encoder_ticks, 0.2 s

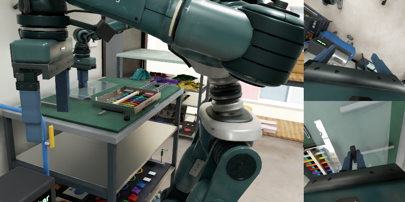R joints 89 51 -106 83 -88 73 -35, 516 -320 934, 1 1 -100, 92 -39 0, 13. L joints 18 86 -3 105 90 -105 16, 360 478 1089, 0 0 -100, 0 100 0, 110. Torso joints 459. Base. Camera 203 885 1251, 1 -95 -30, -100 -2 4
3065,2627,841,2995,1043,2879,1648,13,2247,3024,2017,3243,3072,849,2228,110,459,0,0,2048

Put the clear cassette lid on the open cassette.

3074,2741,830,3166,1000,2878,1710,0,2244,3026,2019,3244,3073,851,2229,110,459,0,0,2048
